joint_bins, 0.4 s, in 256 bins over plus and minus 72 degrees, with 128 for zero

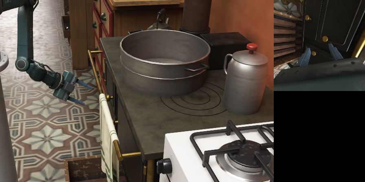R joints -23 93 110 61 -37 -17, 423 -49 613, 64 -50 -59, 64 -7 76, 61. Camera -604 -918 1387, 75 45 -49, 53 -85 3

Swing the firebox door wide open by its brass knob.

126 143 107 145 138 71 141
